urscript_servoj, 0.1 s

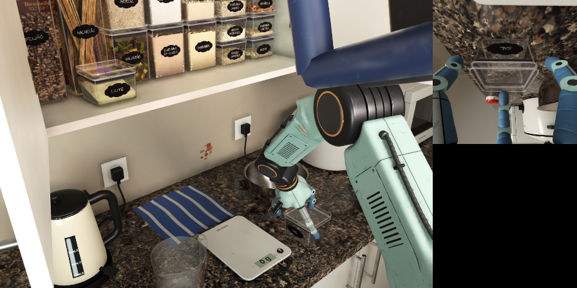R joints 20 37 94 -45 42 43, 503 -318 82, 0 -53 -85, 87 -42 26, 103, tips 0 -78 146, 66 38 147, -22 10 149. Torso joints 318. Camera -46 415 719, 71 -56 -43, -62 -78 -2
servoj([0.3509, 0.6425, 1.6458, -0.7778, 0.7406, 0.7439])
rq_move(70)
set_thumb([0.000, -0.078, 0.146])
set_index([0.066, 0.038, 0.147])
set_middle([-0.022, 0.010, 0.149])
set_torso([0.318])

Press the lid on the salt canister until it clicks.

servoj([0.3505, 0.6366, 1.6430, -0.7708, 0.7487, 0.7350])
rq_move(78)
set_thumb([0.000, -0.079, 0.146])
set_middle([-0.015, 0.008, 0.147])
